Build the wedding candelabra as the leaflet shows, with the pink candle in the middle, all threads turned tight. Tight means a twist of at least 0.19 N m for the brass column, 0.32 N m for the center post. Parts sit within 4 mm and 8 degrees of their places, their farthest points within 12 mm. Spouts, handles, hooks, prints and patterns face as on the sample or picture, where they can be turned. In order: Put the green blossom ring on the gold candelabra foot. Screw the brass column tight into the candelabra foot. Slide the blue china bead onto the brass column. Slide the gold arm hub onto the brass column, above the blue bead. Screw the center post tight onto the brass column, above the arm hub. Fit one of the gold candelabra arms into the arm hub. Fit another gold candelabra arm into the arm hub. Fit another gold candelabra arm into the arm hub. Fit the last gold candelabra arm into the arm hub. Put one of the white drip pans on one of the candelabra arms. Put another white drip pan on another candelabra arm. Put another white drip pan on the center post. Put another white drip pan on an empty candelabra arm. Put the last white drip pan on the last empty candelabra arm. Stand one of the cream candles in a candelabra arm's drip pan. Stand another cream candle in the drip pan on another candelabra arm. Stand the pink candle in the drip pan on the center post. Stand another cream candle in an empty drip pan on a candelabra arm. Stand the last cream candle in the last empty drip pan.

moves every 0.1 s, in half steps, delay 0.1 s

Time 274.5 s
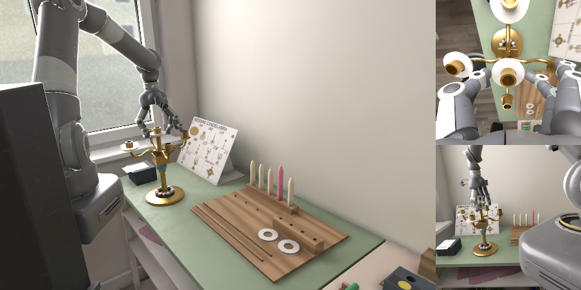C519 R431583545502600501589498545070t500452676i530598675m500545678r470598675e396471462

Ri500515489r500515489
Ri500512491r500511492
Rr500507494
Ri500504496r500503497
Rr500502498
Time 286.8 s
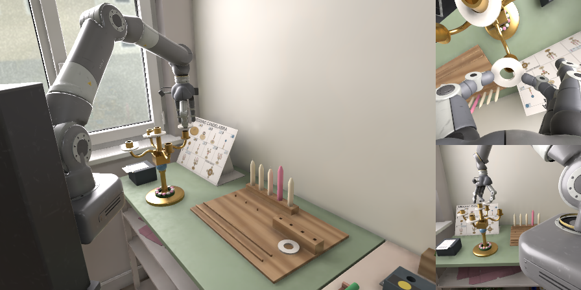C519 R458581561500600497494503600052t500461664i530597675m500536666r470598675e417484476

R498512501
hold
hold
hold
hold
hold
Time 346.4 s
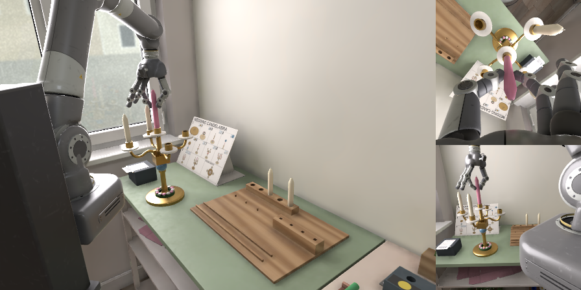C519 R431554545495600503403495526013t500482674i530599675m500518677r470606672e414464450

R502538499
R500532500
hold
hold
R500514500
R502506499t500521491m500465483r500502499
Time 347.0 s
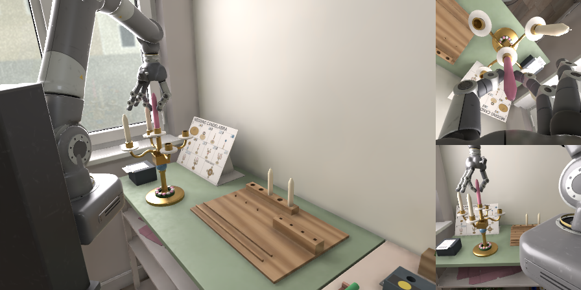C519 R431557545495600503403495526013t500482674i530599675m500518677r470606672e414465450

R500504500t500508498m500487496r500501500
Rt500499500m500501500
Rt500498500m500502500r500499501
Rt500497499m500502499
Rt500496500m500503500
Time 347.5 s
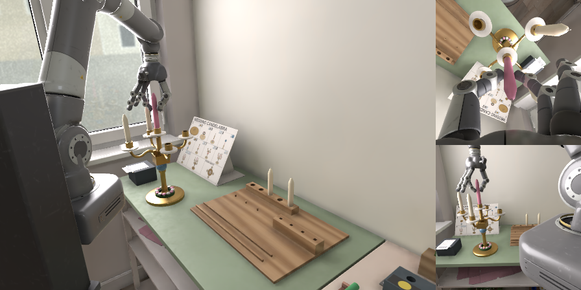C519 R431557545495600502403495526019t500479675i530599675m500521677r470605672e414465450

Rt500490500i500512492m500509500r500510493
R502500499t500491501i500518488m500508501
Ri500519487r500509493
Ri500514490r500508494
Rt500498501i500508493r500509493
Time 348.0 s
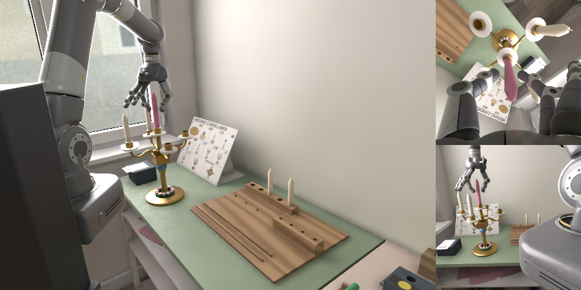C519 R431557545495600502403495526036t500470675i530618663m500529678r470615665e414465450

Ri500504496r500508493
Ri500503497
Ri500503497r500504497
Ri500503497r500505496
R500496500i500503497r500503497
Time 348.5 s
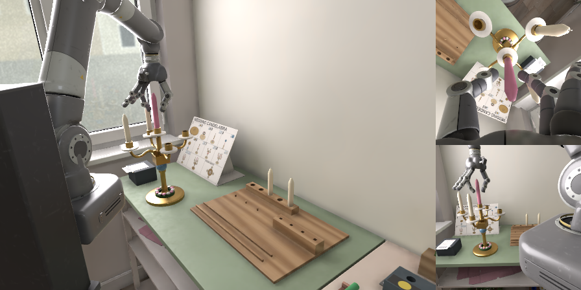C519 R431557545495600502403495526038t500468676i530620661m500530678r470623659e414465450

R500478500i500503497
R500456500i500503497r500501499
R500432500i500506494r500503497
R500416500
R503410500
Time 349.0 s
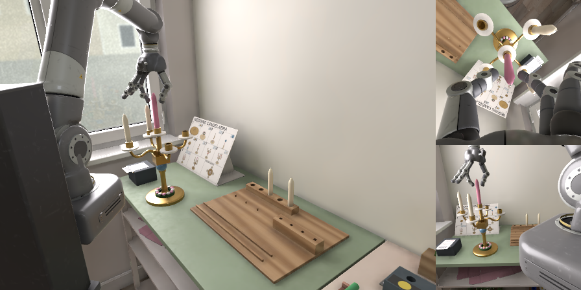C519 R431545545495600502403495526038t500468676i530618663m500530678r470623659e414464449

R513416497
R550440491499502498500
R586466484499506498500
R606490480
R609504480500506500500
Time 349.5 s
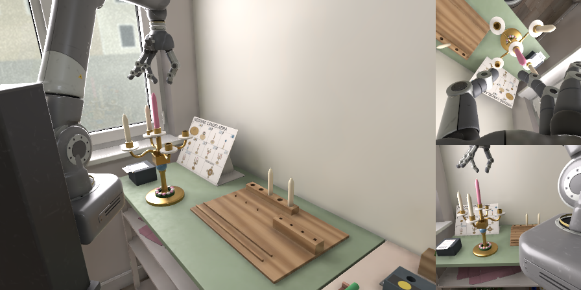C519 R444529543496600502404496528038t500468676i530619662m500530678r470622659e416464447

R606518480499506498500
R602532481499506498500
R598548482499506498500
R592558481
R585566482500504497500
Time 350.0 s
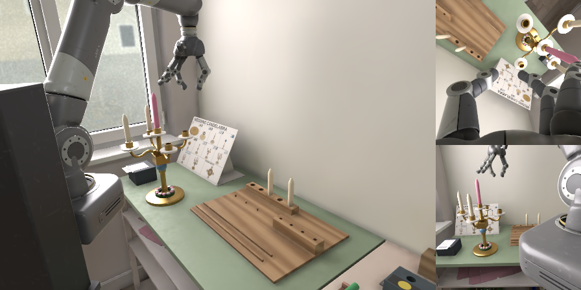C519 R473537538497600501406496533038t500468676i530619662m500530678r470622659e425467450

R579572485500506497500
R578574486
R579574485500504497500
R579574485500504497500
R576574485500504497500
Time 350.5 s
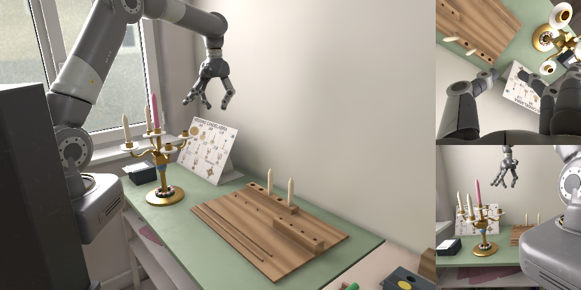C519 R495557533498600501407498537038t500468676i530619662m500530678r470622659e436473455

R578574486500504497500
R579576485502504499500
R579576485502504499500
R579574485500504497500
R576574485500504497500
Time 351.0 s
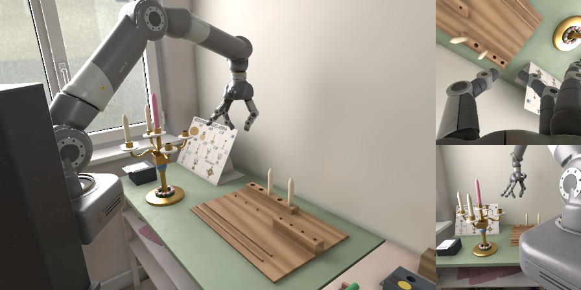C519 R517578529498600500408498540038t500468676i530619662m500530678r470622659e449484460

R576576485500504497500
R576576485500504497500
R576576487500504497500
R569576488502504499500
R559572489502504499500
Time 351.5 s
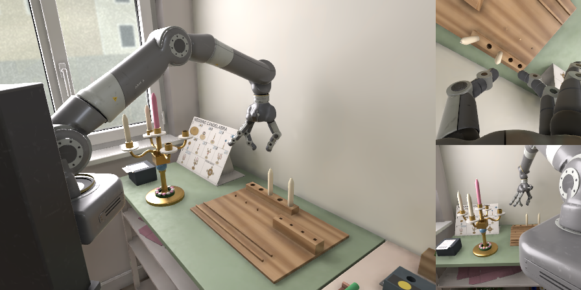C519 R538599525500600499410500544038t500468676i530619662m500530678r470622659e464501465

R539558493
R519540497
R506518500
hold
hold
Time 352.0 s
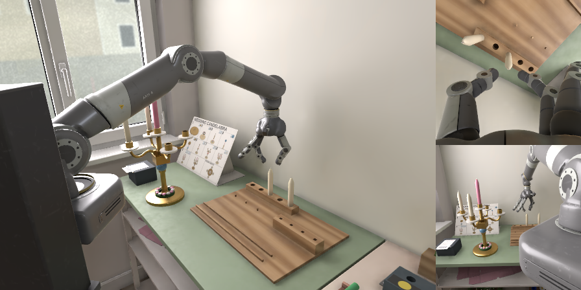C519 R545611524500600500411500545038t500468676i530619662m500530678r470622659e471513466

hold
R500520500
R500544503e500522513
R500568503
R500578506
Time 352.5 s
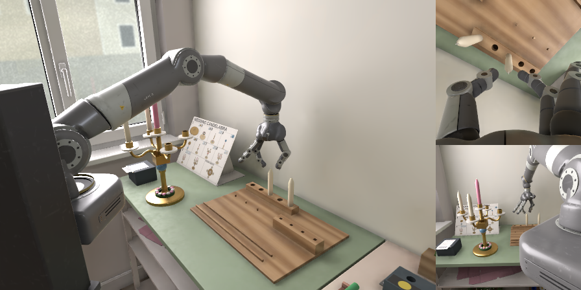C519 R546618524500600500411500545038t500468676i530619662m500530678r470622659e471515467

R498574501
R500560500
R500544500
R500528500
R500514500
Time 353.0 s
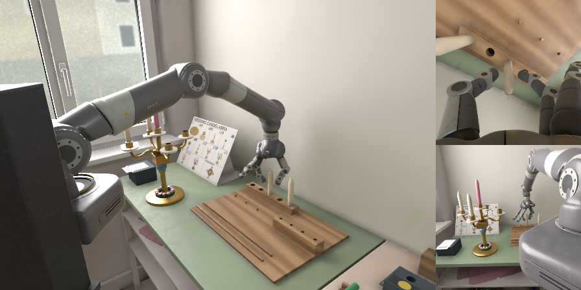C519 R545634524500600500411500545038t500468676i530619662m500530678r470622659e474525469

hold
hold
Rt500504500m500496500r500502498
Rt500505500
Rt500505500m500495500
Rt500505500m500495500r500503497
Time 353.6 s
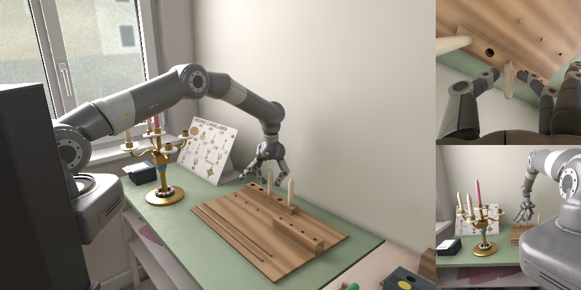C519 R545635524500600500411500545032t500471676i530619662m500526678r470621660e474525469

Rt500505500m500496500
Rt500505500m500495500
Rt500505500m500495500
Rt500505500m500495500
Rt500501500m500499500
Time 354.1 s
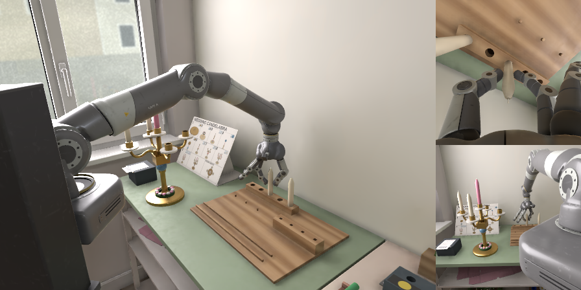C519 R545635524500600500411500545019t500478676i530619662m500520678r470621661e474525469

Rt500511496i500504497m500483493r500502498
Rt500522490i500501499m500466483r500499501
Rt500530484i500496503m500456473r500495504
Ri500492506m500457474r500493505
Rt500530485i500492506m500456474r500493505
Ri500492506r500492505
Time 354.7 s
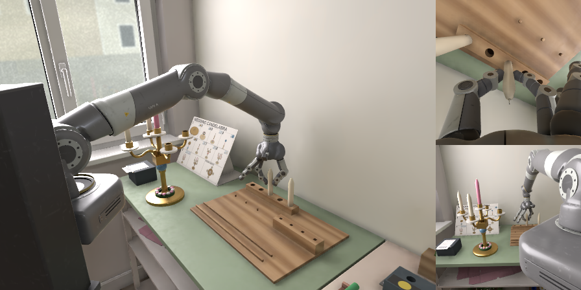C519 R545635524500600500411500545014t500481675i530616664m500518677r470615665e474525469

Ri500492505r500492505
Ri500493504r500492505
R500496500i500495503r500492504
R500482500i500494503r500494503
R500466500i500494503r500495502
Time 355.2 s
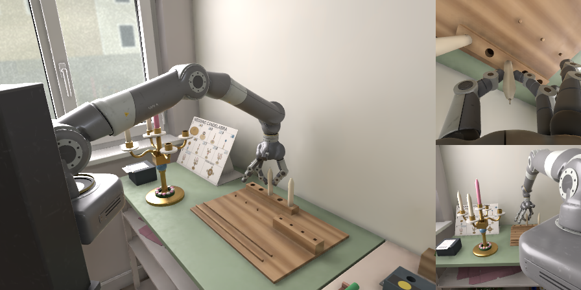C519 R545635524500600500411500545014t500481675i530605672m500518677r470603673e474525469

R498454501r500495502
R491446502i500495502r500495502
R475432511
R456420519t500529486i500496502
R441416524
